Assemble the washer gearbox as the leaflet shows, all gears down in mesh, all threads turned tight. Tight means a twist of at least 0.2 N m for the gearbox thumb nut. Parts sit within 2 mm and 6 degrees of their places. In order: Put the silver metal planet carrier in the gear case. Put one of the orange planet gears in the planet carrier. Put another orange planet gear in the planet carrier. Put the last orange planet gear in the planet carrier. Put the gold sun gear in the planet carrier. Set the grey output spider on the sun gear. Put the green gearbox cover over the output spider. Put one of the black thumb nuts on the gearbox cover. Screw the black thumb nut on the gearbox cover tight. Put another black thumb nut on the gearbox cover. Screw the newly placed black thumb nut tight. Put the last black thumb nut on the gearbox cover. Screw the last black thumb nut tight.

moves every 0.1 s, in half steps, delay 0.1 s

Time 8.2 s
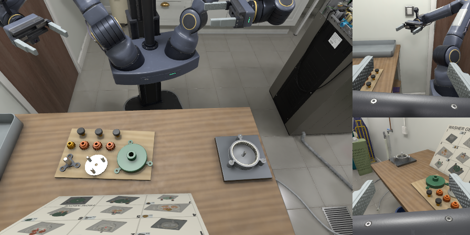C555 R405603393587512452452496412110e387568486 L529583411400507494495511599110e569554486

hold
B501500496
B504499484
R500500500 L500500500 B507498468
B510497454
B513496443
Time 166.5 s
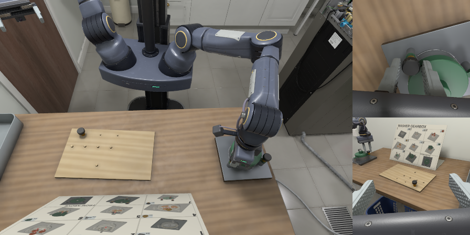C555 R372603417557512419419496442110e396567509 L555653317500600500518500598032e579599391

L499498502500388500500e496492501
L498498501500392500500
L500500500500390500500
L501498502498388501500
L501498504498388501500
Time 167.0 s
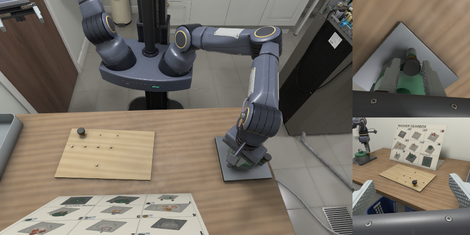C555 R372603417557512419419496442110e396567509 L555653317500600500425500566032e577595392

L501498502500392500500
L500498500500392500500
L498498501500388500500
L501500502500392500500
L501498502498390501500e495488503
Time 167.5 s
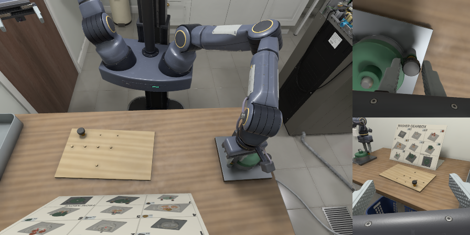C555 R372603417557512419419496442110e396567509 L555653317500600500405500468032e575590392

L501498502498390501500
L501498504500390500500
L501498502500398500468
L501498502500434500500
L501498502500476500500
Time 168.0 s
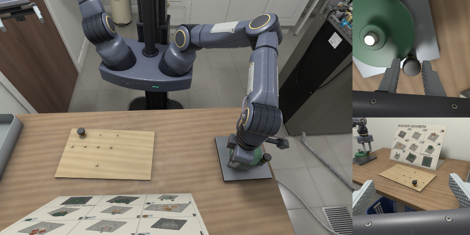C555 R372603417557512419419496442110e396567509 L555653317500600500478500402032e572587393

hold
L501498502500506500500
L501498502500544500500
L501498502500588500500
L501498502500610500500
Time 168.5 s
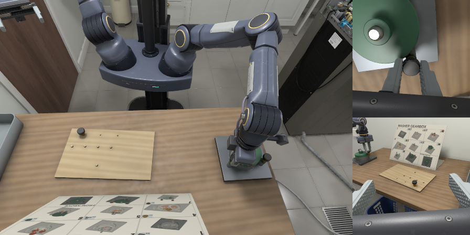C555 R372603417557512419419496442110e396567509 L555653317500600500476500403024e572587393

L501498502500610500500
L501498502500610500500e514522496
L501498502500610500500
L501498502500610500500
L501498502499610498500
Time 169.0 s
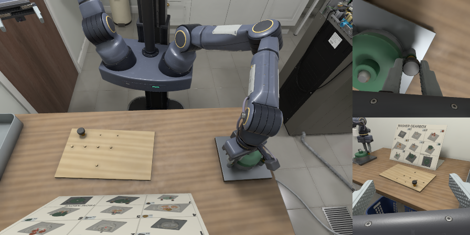C555 R372603417557512419419496442110e396568509 L555653317500600500404499472024e576591393

L501498502499612498500
L501498502499610498500
L501498502499610498500
L501498502499610498500
L501498502499610498500
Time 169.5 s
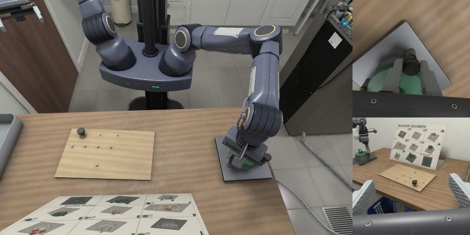C555 R372603417557512419419496442110e396567509 L555653317499600500427500569024e578595392

L501498502499612498500e508518498
L501498502499610498500
L501498502500608500500
L501498502500610500500
L501498502500604500500
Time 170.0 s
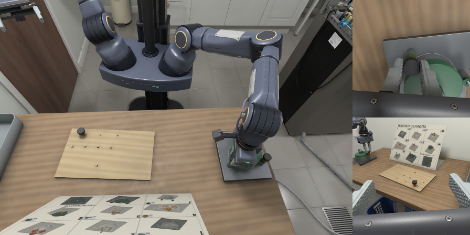C555 R372603417557512419419496442110e396567509 L555653317500600500522500598025e579599391

L501498502500570500500
hold
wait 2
L499498502500502500510
hold
hold
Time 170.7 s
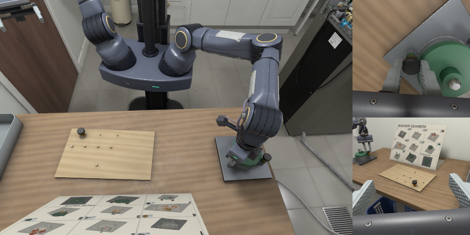C555 R372603417557512419419496442110e396567509 L555653317500600500566500575025e579601391

hold
hold
hold
hold
hold
L501478502
